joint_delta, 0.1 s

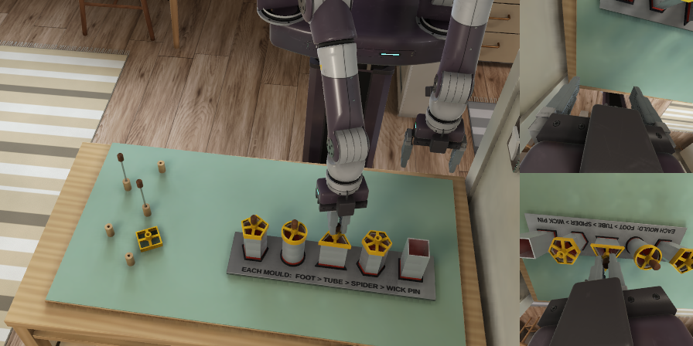R joints -20 54 18 67 -2 35 7, 550 -12 1006, 11 2 -99, 26 -97 1, 12. L joints -3 5 57 94 0 23 2, 371 175 1037, 0 0 -100, 0 -100 0, 94. Torso joints 875. Base. Camera 1284 -67 2018, -64 -9 -76, -14 99 0

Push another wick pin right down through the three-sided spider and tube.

R500510502494499493501488 B500500500
